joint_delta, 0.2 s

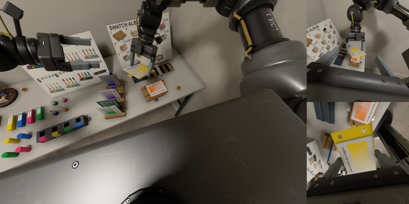R joints 101 23 -97 97 -68 30 43, 483 -70 1036, -27 36 -89, -80 -60 0, 99. L joints 88 56 -73 130 -34 10 95, 456 90 1189, 16 -91 -38, -99 -17 -1, 110. Torso joints 755. Base. Head -18 65. Camera 109 -20 1429, 41 -13 -90, -30 -95 0

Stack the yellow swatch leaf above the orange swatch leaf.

R522461429464474540296495 L585492503444408691462500 B500500500
